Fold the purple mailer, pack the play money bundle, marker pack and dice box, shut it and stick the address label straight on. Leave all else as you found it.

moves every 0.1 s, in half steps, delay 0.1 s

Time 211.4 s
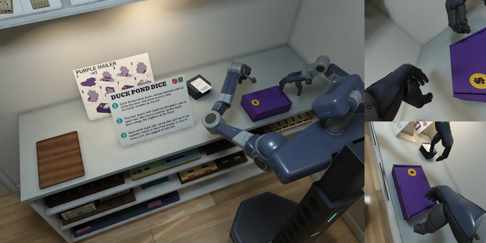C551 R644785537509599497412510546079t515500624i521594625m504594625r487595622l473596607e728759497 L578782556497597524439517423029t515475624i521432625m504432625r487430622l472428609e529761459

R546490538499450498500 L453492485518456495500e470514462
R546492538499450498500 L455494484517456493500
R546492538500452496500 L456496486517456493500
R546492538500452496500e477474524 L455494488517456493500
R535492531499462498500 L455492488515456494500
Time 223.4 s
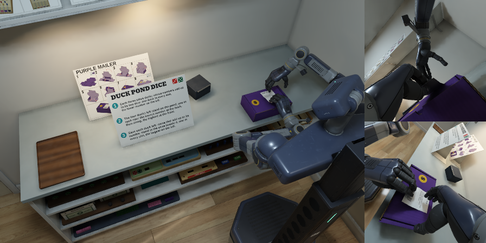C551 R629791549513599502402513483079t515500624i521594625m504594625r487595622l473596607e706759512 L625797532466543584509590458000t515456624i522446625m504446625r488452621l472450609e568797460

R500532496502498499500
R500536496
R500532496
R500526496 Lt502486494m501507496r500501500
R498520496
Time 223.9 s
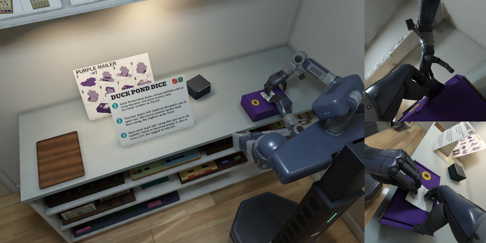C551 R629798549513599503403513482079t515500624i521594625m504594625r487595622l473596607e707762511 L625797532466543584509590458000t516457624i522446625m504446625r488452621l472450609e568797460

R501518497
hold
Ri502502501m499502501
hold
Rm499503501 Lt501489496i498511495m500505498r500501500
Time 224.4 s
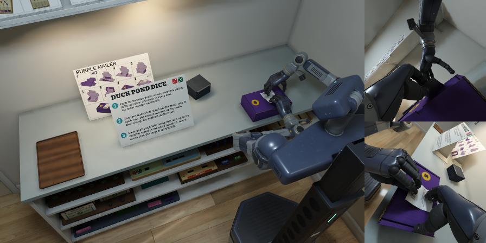C551 R628799548511599503402511482078t515500624i520593625m504593625r487595622l473596607e707764510 L625797532466542584509590458000t516457624i522447625m505447625r488453621l472450609e568797460

Ri502502500 L499496498t500496499i499504499m500502500
L499494498t500501500i500499500m500499500r500499500l500499500
L499494498t500502500i501498500m500498500r500497500l500497500
Ri502503500m499503501 L499494498t500503500i501496500m500496500r500495500l500496500
Ri503503499 L499494498t500503500i501495500m500495500r500495500l500495500
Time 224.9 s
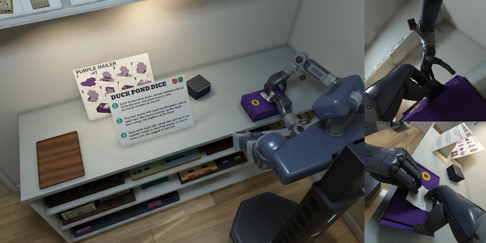C551 R629799549510599503402511482079t515499624i520593626m504593625r487595622l473596607e707764510 L625796532466542584509590458000t516460624i522446625m505446625r488452621l472448609e568797461

L499494498t500507500i500494500m500494500r500491500l500489500
Lt500508499i499495500m500495500r500492500
Rm499504501 L499496498500498500500t499507499r500491501l500493500
R501516497 L502496495t499504499
L503498489
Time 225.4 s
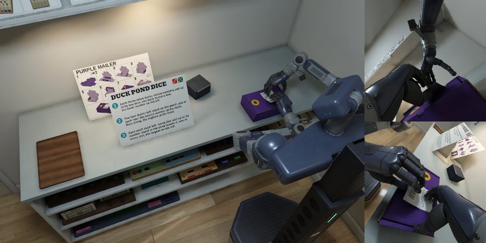C551 R629799549510599503402511482079t515499624i521594625m505593625r487595622l473596607e707764510 L625795532465542583510590458019t516472624i521438625m505438625r488439621l472436609e568797461

Rm498505501 L504498486t498499500
L505498484t498497500
L506498483t498496499
Rm498505502 L506498483t498495499
Ri500501501 L506496483t499495499
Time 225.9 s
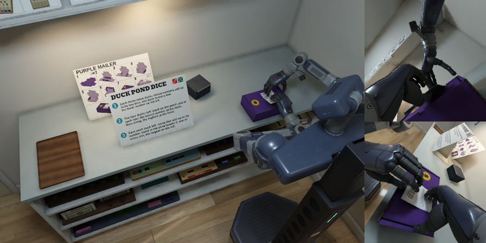C551 R628799548510599503402511482080t515499624i522595625m504593625r487595622l473596607e707764510 L626796531465542583510590458020t515473625i521438625m505438625r488437622l472435609e569797461

Rm498506502 L508496482t499495499
Ri499500500m497507502 L510498481t499495499
L512498480500502500500t499495499e504498503
Ri499499500 L514498472t500495498
L516498464t500495498e512514489
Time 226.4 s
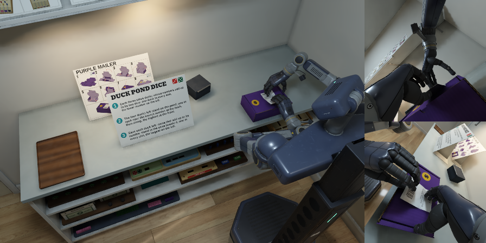C551 R628799548510599503402511481080t515499624i522595625m504593625r487595622l473596607e707764510 L627796528465542584509591459017t514470625i521438625m505438625r488437622l472435609e570798460

Ri500499500m497506501 L520498457e516526475
L520498457e517528472
L515498469e513520482
Ri499500500 L509498484t500496499
Lt500499500
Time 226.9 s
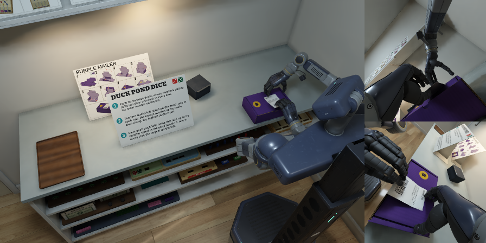C551 R628799548510599503402511481081t515499624i522594625m503596625r487595622l473596607e707764510 L630796520465542584509591458014t514467623i521438625m505438625r488437622l472435609e573802456

hold
Rm499503502 Lt501501500
L497500499t501501501
R504510498m499502502 L491498487497500495500t501511501i500492500m499492500r500492500l501492500e493510488
R505498493 L474490462491500487500t500522500i500484500m499483500r500487500l500487500e483534457
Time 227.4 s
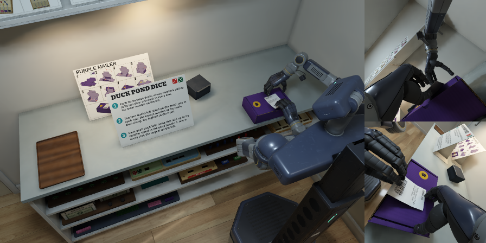C551 R628799548510599503402511481081t515499624i521595625m504596625r487595622l473596607e707764510 L630796519465543584510590458015t515467624i521437625m505437625r488437622l472435609e573803456

R508492482 L456480449487500484500t500529499i500480500m500485500r500482500l499481500e475548429
R513494465m500500501 L441472455489500488500t500525498m500486500r500485500l500486500e467538431
R513500461m501498500 L435466465489500492500t500517498r500491500e461522450
R508512473499500498500m501497499 L433466473488500495500t501508498e459512463
R504516486m501497499 L433468478488500495500t502502500e461508467
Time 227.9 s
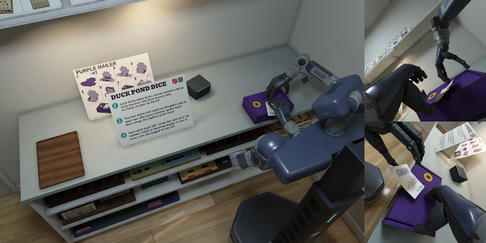C551 R631798542513599503403513482081t515499624i521595625m503597627r487595622l473596607e711764508 L617790509471555578519583448071t515502623i521416625m504416625r488415622l472414610e565812441

R502514492m502497499 L437470480489500497500t501496500e467504470
R504506491 L451476486492500498500t499493501
R508496482m503498501 L477488492t498493501
R511490474m503498501 Lt498494501
R513492465e518498490 Lt499495500
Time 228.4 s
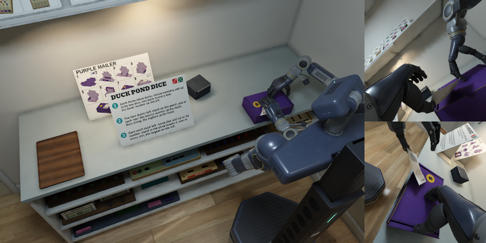C551 R632799539513599503403513482080t515499624i521595625m504594625r487595622l473596607e713766507 L605784505473562574521579442065t515495623i521416625m504416625r488415622l472414610e558813435

R511500466m499500500e519498489 Lt499496500
R507512476m499501500e513506491
R502514487m499501500 Lt500498501
R502506495
R503492496m501502501
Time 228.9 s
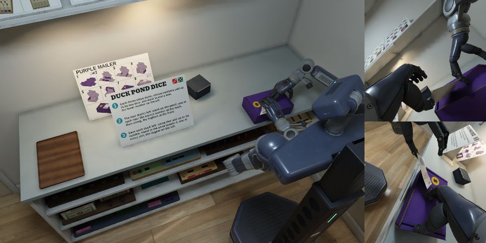C551 R634799533513599503402513482079t515499624i521594625m503593625r487595622l473596607e717766504 L605784505473562574521579442060t515490624i521416625m504416625r488415622l472414610e558813435

R505464493m501502501 L499500498
R514444492499506498500
R535442492500516500500
R561450494500526500500e548478471
R583458498500536500500e562482455 Lt501501500
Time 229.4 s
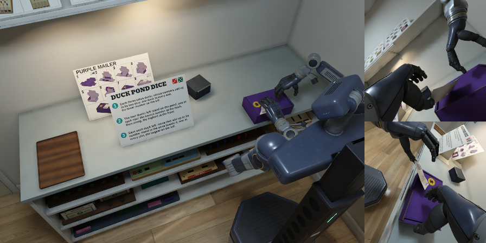C551 R640788532513599502401513490080t515499624i521595625m504595626r487595622l473596607e720763503 L605784505473562574521579442059t515490624i521416625m504416625r488415622l472414610e558813435

R596462500500542500500e565488444
R600464500499544498500e564490438
R581470499499536498500
R539484497
hold
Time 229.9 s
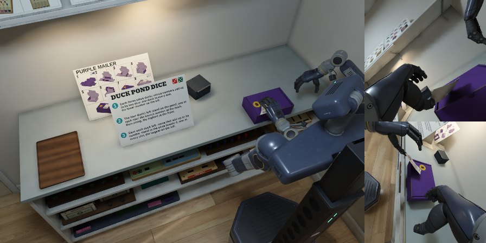C551 R663780532513599497404513523080t515499624i521595625m504595626r487595622l473596607e736759489 L605784505473561574521579442060t515490624i521416625m504416625r488415622l472414610e558813435

R497500499
Lt499501500
hold
hold
L502502508508500502500
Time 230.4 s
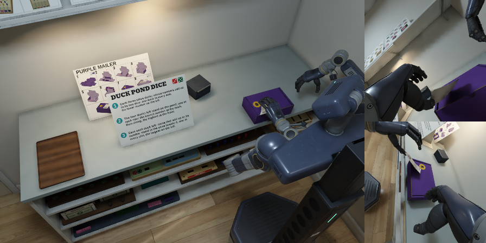C551 R664779532513599496404514524080t515499624i521595625m504595626r487595622l473596607e737759488 L605784505473562574521579442060t515491624i521416625m504416625r488415622l472414610e558813435

L504504520514500504500
R497498499500502500500 L506506524515502506500
L508506523516502505500
L506506524516502505500
R500500496 L506504524515502506500
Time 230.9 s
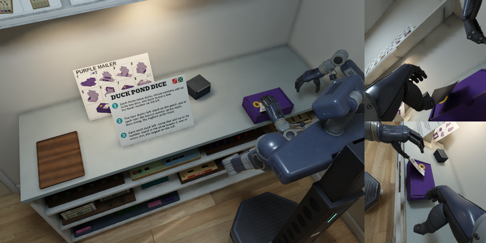C551 R664779532513599496404514525080t515499624i521595625m504595626r487595622l473596607e737759488 L607785512471551581517586452060t515491624i521416625m504416625r488415622l472414610e556812435

L506504524512502505500
L506504524512502505500
L506504524514500504500
L506506524511500503500
L506504524511500503500t501499500e500490521
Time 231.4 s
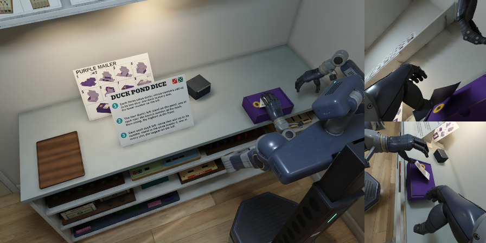C551 R664780532513599496404514525080t515499624i521595625m504595626r487595622l473596607e737759488 L609786519469539587513592463060t515491624i521416625m504416625r488415622l472414610e555810438

L505504522510500501500e500488521
L502502512505500502500e500494512
hold
hold
hold
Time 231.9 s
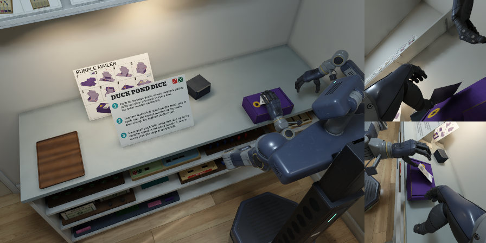C551 R664780532513599496404514525080t515499624i521595625m504595626r487595622l473596607e737759488 L610787523469534589511594468060t515490624i521416625m504416625r488415622l472414610e556809441

hold
R477510524498482501500 L509500500500494504500
R453524551496464500500 L519502501500486509500t499500500
R442530561496458500500e433496569 L524504503500482512500
R448528558497460499500e430490564 L524502503498482513500
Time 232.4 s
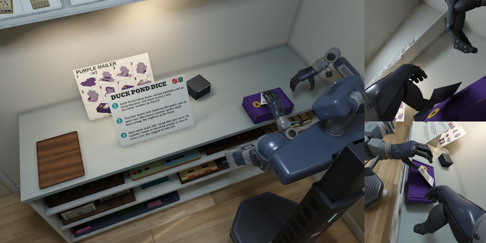C551 R657783539514599496401514508080t515499624i521595625m504595626r487595622l473595607e731760495 L612788524461533586509594468060t515490624i521416625m504416625r488415622l472414610e559808444

R457522546497466499500e437492551 L524500498498484513500
R465516533498474501500 L522502499500484512500
R479508516500486500500 L522502502501484513500
L523504504500484512500t500501500
L523502504500484512500e545492516
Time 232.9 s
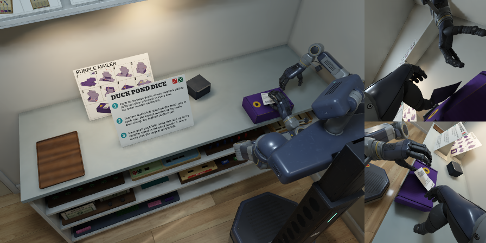C551 R648788550515599497402514484080t515499624i521595625m504595626r487595622l473595607e716758507 L618788525445528578502595468060t515490624i521416625m504416625r488415622l472414610e571806452

R501498497 L523504504498482513500e549500505
L519504506498482513500e551500502
L518506508499484510500t501500500e548498501
L518506508499484510500e548496501
L520506507497484511500e550492500
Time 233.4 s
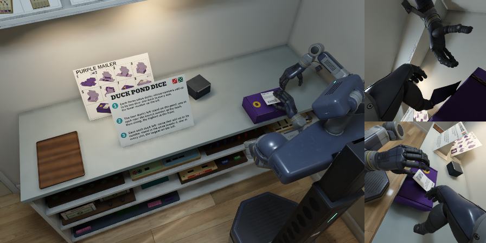C551 R649788550515599497402514484080t515499624i521595625m504595626r487595622l473595607e716758507 L623790526431523569498594467060t515491624i521416625m504416625r488415622l472414610e584804454

L520504507497484511500e549486505
L517504506499484510500
L509504504499490507500
hold
hold
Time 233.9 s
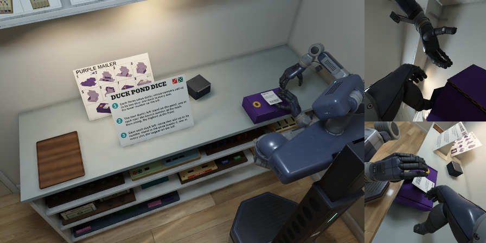C551 R649788550515599497402514484080t515499624i521595625m504595626r487595622l473595607e716758507 L627791528420517557494593464060t515491624i521416625m504416625r488415622l472414610e596801455

Lt500499500
R495498496
R475504488
R451510477 Lt499500500
R439512472e475504513
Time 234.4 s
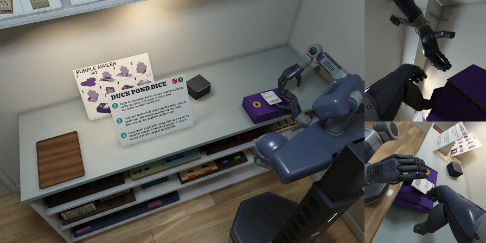C551 R645789548515599497402514484080t515499624i521595625m504595626r487595622l473595607e716758507 L627791528420517558494593464060t515490624i521416625m504416625r488415622l472414610e595801455

R437512473e476506511
R448514476e478508510
R462520480e483510507
R478526489 L501498497
R493530495
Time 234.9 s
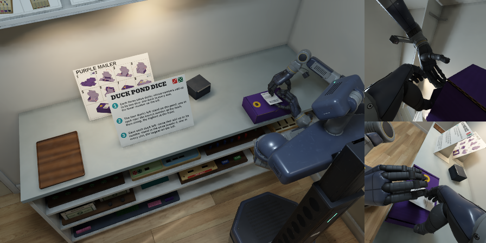C551 R632793543515599497402514484080t515499624i521595625m504595626r487595622l473595607e710760510 L627791528420517558494593464060t515491624i521416625m504416625r488415622l472414610e595801455

R498528496
R501522497
R499518498
R501522497
R502522499 Lt499499500
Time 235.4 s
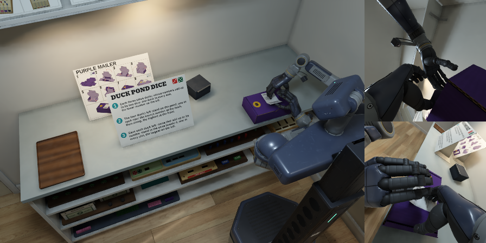C551 R631799542513599498402512484079t515499624i521593626m504593625r487595622l473595607e710764509 L627791528420517558494593465061t516491625i521416625m504416625r488415622l472414610e595801455

hold
R502520499499500494500
Ri500503499m499503501 Lt498499500
Lt498499500
Rm499504502 L498494501505500502500
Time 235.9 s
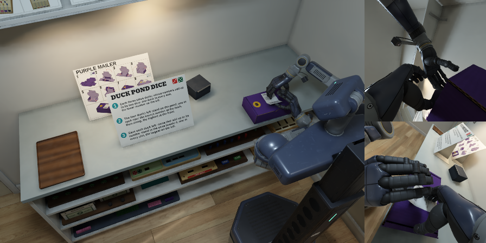C551 R631799542511599497402510484078t515499624i521593625m504593624r487595622l473595607e710766508 L627791528420517558494593465060t516491625i521416625m504416625r488415622l472414610e596801455

L497492504514500504500
Ri500504500m499505502 L496490505516500505500
L495492507516500505500
Rm499506503 L495492507516500507500
L496492505515500506500
